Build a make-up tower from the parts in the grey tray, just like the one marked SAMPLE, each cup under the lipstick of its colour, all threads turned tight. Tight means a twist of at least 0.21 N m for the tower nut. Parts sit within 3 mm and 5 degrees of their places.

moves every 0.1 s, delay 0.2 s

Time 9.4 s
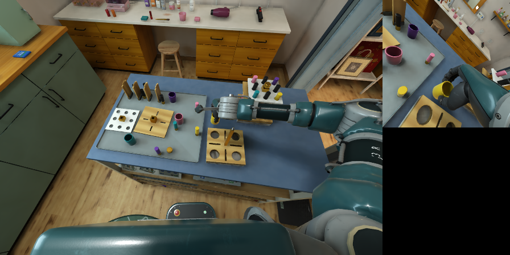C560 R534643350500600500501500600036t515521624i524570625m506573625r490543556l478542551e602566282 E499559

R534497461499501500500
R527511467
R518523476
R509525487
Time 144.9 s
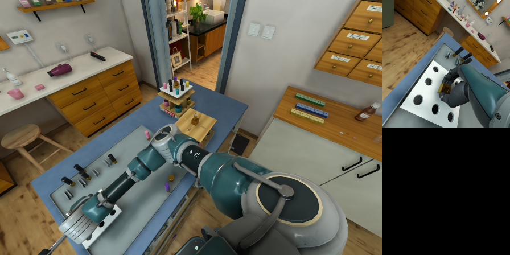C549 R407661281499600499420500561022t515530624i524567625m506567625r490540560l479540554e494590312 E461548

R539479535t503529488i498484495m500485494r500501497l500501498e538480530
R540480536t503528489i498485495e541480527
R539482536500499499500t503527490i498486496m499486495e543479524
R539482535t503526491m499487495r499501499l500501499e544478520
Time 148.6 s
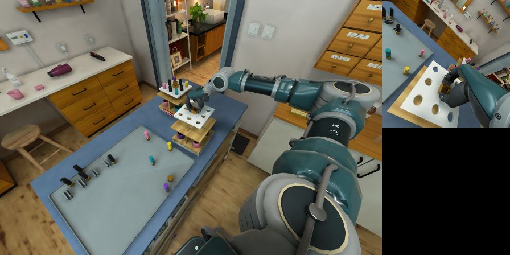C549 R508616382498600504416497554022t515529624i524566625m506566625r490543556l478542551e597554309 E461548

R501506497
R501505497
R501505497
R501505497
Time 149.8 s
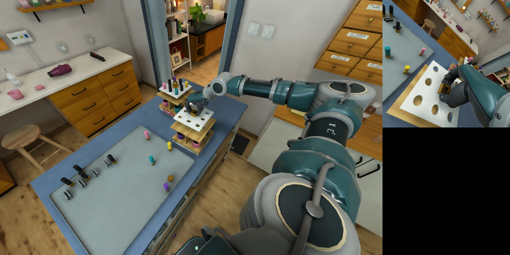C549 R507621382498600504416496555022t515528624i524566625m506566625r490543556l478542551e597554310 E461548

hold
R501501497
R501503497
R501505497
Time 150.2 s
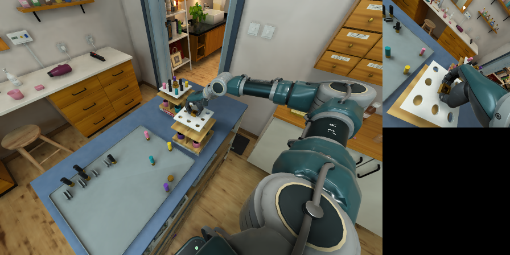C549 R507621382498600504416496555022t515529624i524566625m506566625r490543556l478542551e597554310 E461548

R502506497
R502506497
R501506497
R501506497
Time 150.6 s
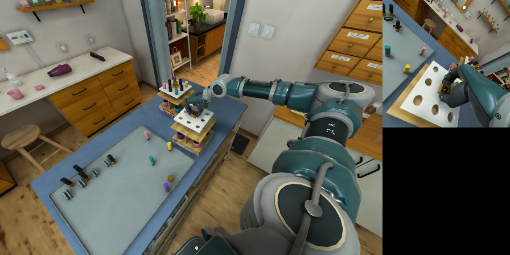C549 R508623382498600504416496554022t515529624i524566625m506566625r490543556l478542551e596555310 E461548

R501506497
R502505497
R501505497
R501505497499500499500
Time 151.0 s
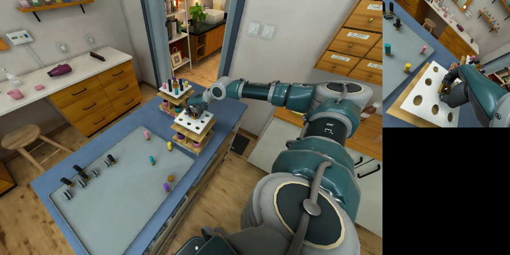C549 R508625382498600504416496554022t515529624i524566625m506566625r490543556l478542551e596555310 E461548

R502506497
hold
R502502496
hold
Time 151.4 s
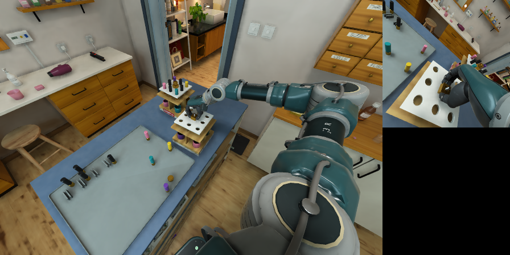C549 R508627382498600503416497554022t515529624i524566625m506566625r490543556l478542551e595555311 E461548

hold
Rt501515495i499493498m500493497
R502501497t500501500i500499500m500499500
Rt500499500i500501500m500501500
Rt500498500i500501500m500501500
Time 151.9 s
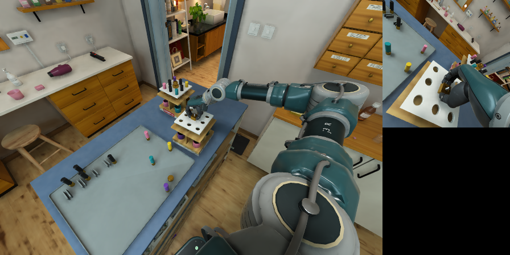C549 R508627382498600503416497554026t515527624i524568625m506568625r490543556l478542551e595555311 E461548

Rt500498500i500502500m500502500
Rt500498500i500502500m500502500
R501500497t500492500i500508500m500508500r500499502l500499501
Ri500507500m500507500r500498506l501498505
Ri500504500m500504500r500498504l500499503
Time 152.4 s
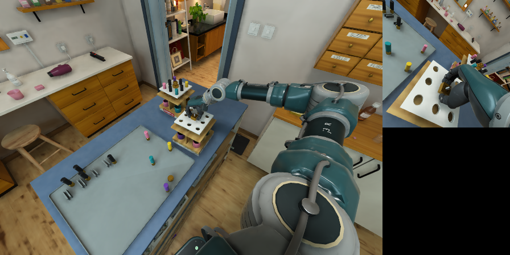C549 R508627382498600503416497554032t515524624i524571625m507571625r490543556l478542551e595555311 E461548

R501499497t500498500r500497504l501498505
R501494497500500500500i500499500r500498504l500499504
R501486497
R499479493500499500500
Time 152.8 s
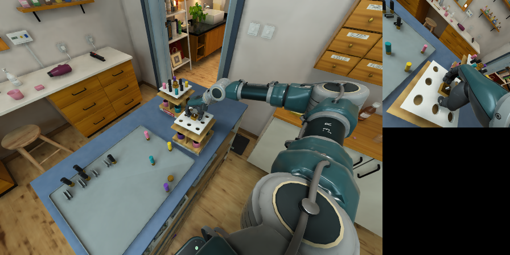C549 R508625382498600503416497554042t515519624i524575625m507575625r490539563l478539558e596555311 E461548

R496475487500498500500r500500502l501500501
R490486474500497500500l501500501
R484504461499496499500r500501501
R481517453499495499500r500501501
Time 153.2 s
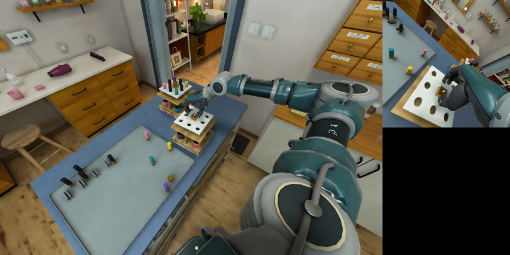C549 R505618377498600503415496552042t515519624i524575625m507575625r490539565l479539559e598554309 E461548

R480519451499494500500
R480518451499494500500
R480518451499494500500
R480519451499494500500
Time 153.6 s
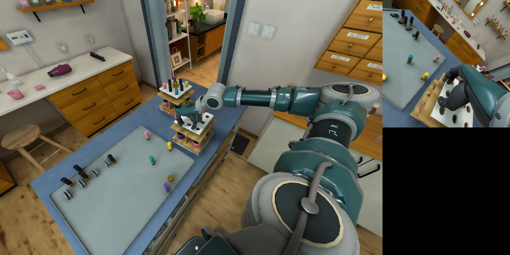C549 R495625356498600502410498544042t515519624i524575625m507575625r490540566l479539559e598555309 E461548

R480519451499495499500e468508528
R480520451500495499500e465509529
R481522452500494500500
R483529454499494500500
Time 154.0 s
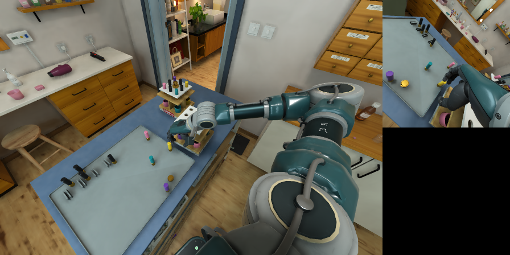C549 R487632340499600501408498538042t515519624i524575625m507575625r490540566l479539559e593557313 E461548

R484535458499495499500
R487542465500496499500
R490547472500497500500
R494547480500498500500
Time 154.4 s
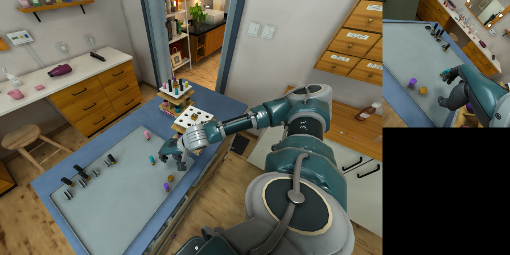C549 R480645324499600500405499531042t515519624i524575625m507575625r490540566l479539559e585564319 E461548

R498543487e466524513
R500533492
R501523495
R502513495
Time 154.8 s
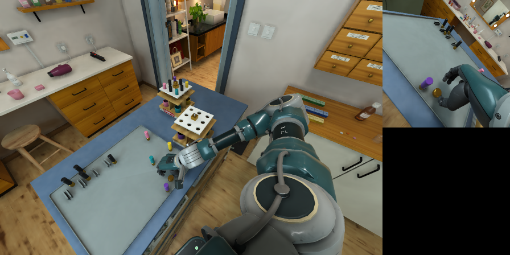C549 R478662319499600500404499529042t515519624i524575625m507575625r490540566l479539559e578574321 E461548

R502507495
hold
R501503496
hold
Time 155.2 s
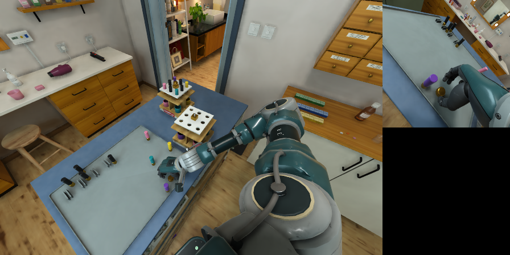C549 R478665319499600500404499530042t515519624i524575625m507575625r490540566l479539559e577575321 E461548

hold
hold
R501503496
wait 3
R503509496500499499500
R504515496
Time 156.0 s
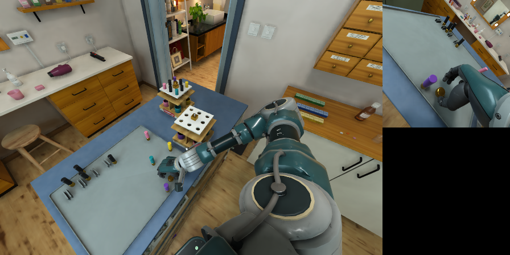C549 R478665319499600500404499530042t515519624i524575625m507575625r490540566l479539559e577575321 E461548

R504518496
R503517496500500499500t500502500i500497500m500497500
R502512496t500508500i500491500m500491500
R501507495t500502500i500499500m500499500
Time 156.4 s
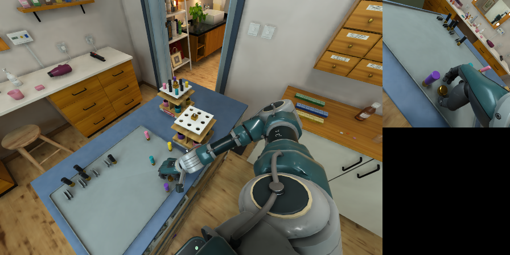C549 R479671320500600500404500529039t515520624i524573625m507574625r490540566l479539559e576578321 E461548

R501504495t501508499i499496499m500497499r500500499l500500499
Rt500502500i500496500m500496500r499500500l500500501
Rt500503500i500495500m500495500r500500501
Rt500502500i500496500m500496500r500500501l500500501
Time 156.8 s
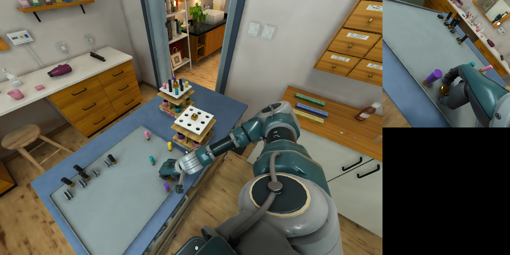C549 R478671320500600500404500529027t515526624i524567625m507568625r490540566l479539559e576579321 E461548

Rt500503500m500497500
Rt500504499i500498499m500497499r500500499l500500499
Rt501511498i499495499m499494498r500500497l500500497
R503504494t501518495i499492498m499491496l501500497
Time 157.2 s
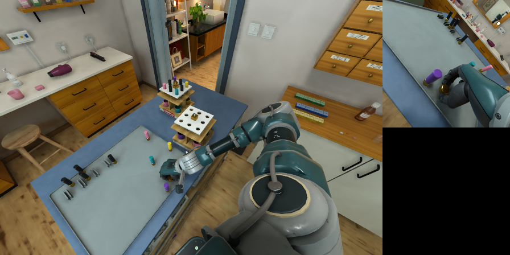C549 R478671320500600500404500529024t515527624i524565625m507566626r490540566l479539560e576579321 E461548

Ri499492498r500500497
R502503495t501515496m500490497r500500497l501501497
Rt500511497i499494499m500492498
Rr500500497
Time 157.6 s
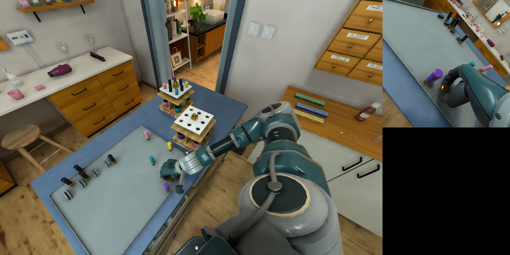C549 R479671319500600500404500529021t516529624i524563625m506566625r490540563l479540557e576579321 E461548

R502499495i499495499r500500497l500500498
R502490495t500510498i499496499m500494498l500500498
R503478497t499508498i500497499r500501497l500500498
R504465501t499507498m500495498l500501498
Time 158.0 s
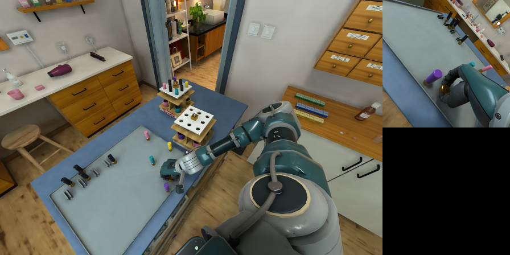C549 R479669319500600500404500529021t516528624i523563625m506565626r490540559l479540554e577578321 E461548

R507457507500501499500t499507498i500498499m500496498
R510453514500503499500r500501499
R514456522500504500500t500508498i499497499m500495498l500501499
R517460530500504500500t501512497i499495499m500492498r499502499
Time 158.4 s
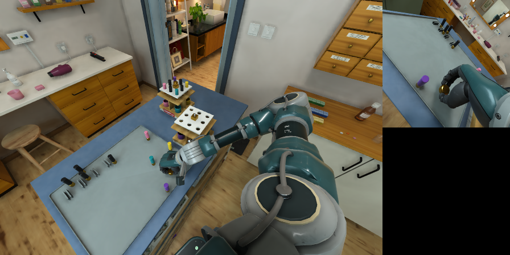C549 R481649325500600500405500532022t515528624i524563625m506566625r490541557l478541552e583567320 E461548

R520466537500505500500t501516496i499493498m500491497
R521471542500506500500
R522474544500507500500m500491496
R522475544500507500500t501513497i499495499m500492497
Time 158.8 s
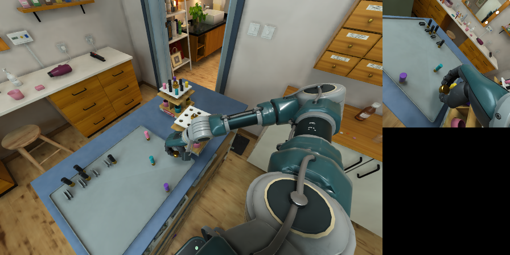C549 R488636340499600500407499538020t515528624i524562625m506565626r490543556l478542551e593558313 E461548

R522475544500506500500t500511498i499496499m500493498
R522475544500506500500t500509498m500494498
R522475544500506500500t500507498i499497499m500495498
R522474544500507500500t500505499i500498500m500496499l501499501
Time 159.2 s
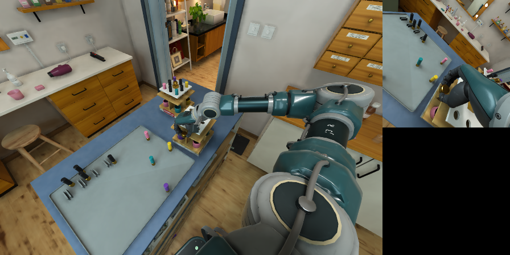C549 R497624359499600501411499546021t515528625i524562625m506565626r490543556l478542551e598555309 E461548

R521477542500506500500t500504499i500499500r500499502l501499502
R519482538500506500500t500504499m500497499r500499503l501499503
R515493528t500503500i500500499r500499503
R508505514501502499500m500497499r500499503l500499503
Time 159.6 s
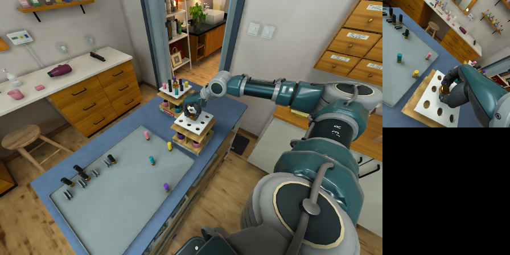C549 R506615377498600500416498554022t515527624i524563626m506565626r490542558l479541553e598554309 E461548

R504511502501501499500t500502499m500498499r500499503e472502526
Rt500503499l500499502e474501525
R501501498r500500502
Rt500508498i499498500m500496498r500500501
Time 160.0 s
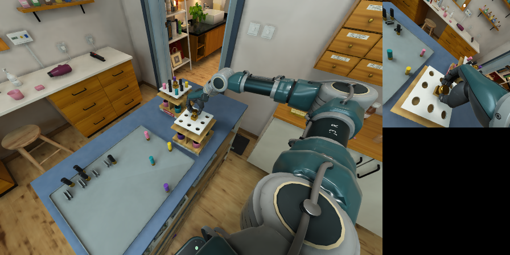C549 R508617381498600501417498556023t515526624i524563625m506565626r490541562l478540556e597554309 E461548

Rt501513497i499495500m500493498r500500499l501501499
R500500498499500499500t501518495i499493498m500491496r500500497l501501498
R499500500498500497500i499493498
R499499501498500496500t501514496i499494498m499492497r500501497l500501498
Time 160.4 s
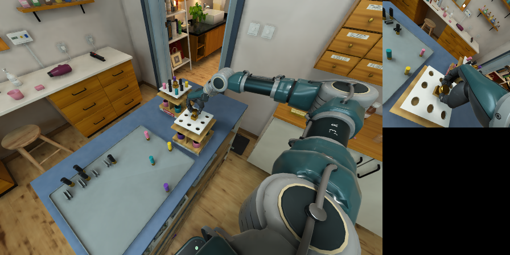C549 R508617382499600500417499556021t515528624i524562625m507565625r490541561l479540555e597554310 E461548

Rt500512497i499496499m499493498r500501497l500501498
Rt500511497
Rt500510498r500501498l500501498
Rt500509498i500496499m500494498r500501498
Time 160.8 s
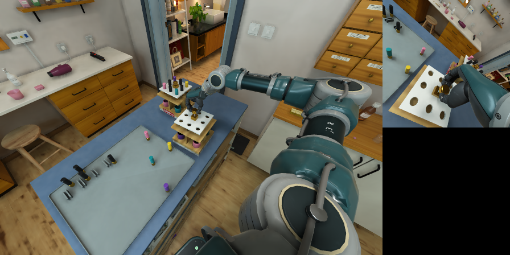C549 R508617383502600499417503556021t515528624i523562625m506565626r490542558l478541553e595554311 E461548

Rt500508498i500497499l500500499
R501500497499500500500t500506499i500498500m500495499r500501500
R501500498t500505499i499499500m500496499r500500501l501499501
Rt500504499r500499503l501499502
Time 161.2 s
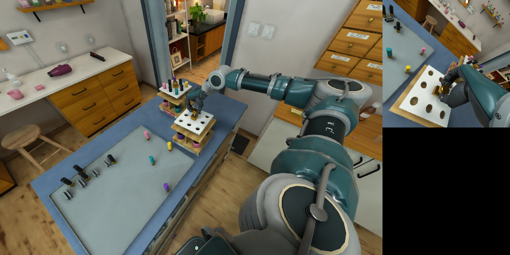C549 R508617383502600498417503556021t515527624i524562625m506565626r490543556l478542551e595554311 E461548

Rt500504499m500497498r500499503l501499503
Rt500503500i500499500m500497499r500499503l500499503
Rr500499503l500499503
Rr500499503
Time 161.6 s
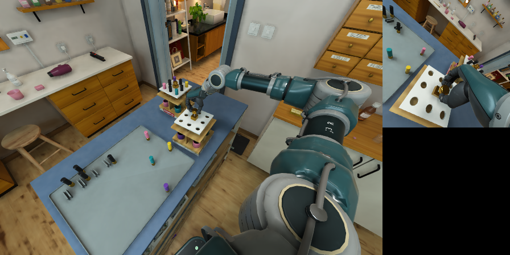C549 R507617383502600498417503556023t515526625i523563626m506565626r490542560l479540554e595554312 E461548

R501500497500500503500t500503499
R501502497499500505500l501500501
R502504497m500498499r500500501
R502505497i500500499l500500501
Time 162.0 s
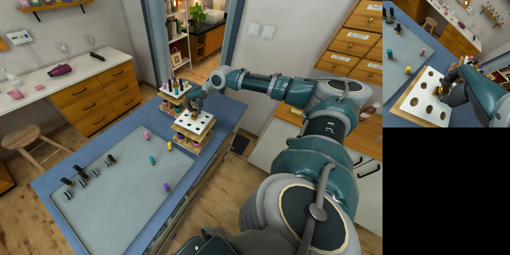C549 R507617383498600497417500556023t515526625i523562626m506565626r490541562l479540556e595554311 E461548

R501505497r500500501l500500501
R501506497t500502500r500500501
R501506497t500506499i500499500m500496499
R501505497t500510498i500497500m500494498r500500498l500500499
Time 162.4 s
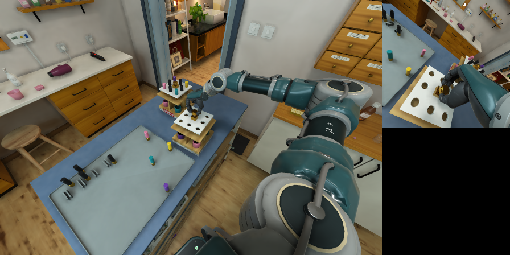C549 R507619383497600497417499556023t515526625i524563625m506565626r490541564l479540558e595554311 E461548

R501503497t500511497i499496499r500500497l501500498
Rt500509498m500495498
Rt500506499i500498500m500496499r500500497l501501498
Ri500499500l500500498
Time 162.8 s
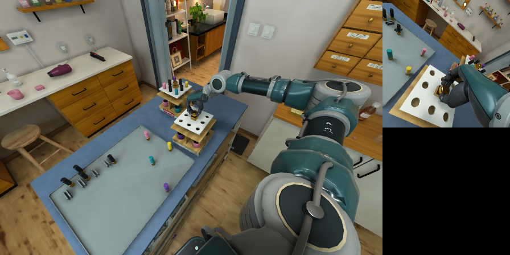C549 R507620383497600497417499556022t515527625i524562625m506565626r490541560l479540555e595554311 E461548

R501501497500503500500t500504499m500498499r500500499l500500499
R501502497500510500500t500501500i500500499m500499500r500500501l500500501
R502501497500518499500t500501500m500500499
R502501497499527498500t501501500m500499500l500500501
R502501498500533498500m500499500
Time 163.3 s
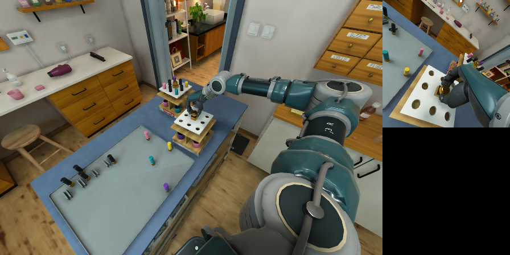C549 R507621383497600497428500570023t514526625i524562625m506567626r490541561l479540555e596554311 E461548

R502500498500537498500
R502500498500541498500
R501500498500545498500m500497499e455500535
R501500498500548498500i499498500m500496498
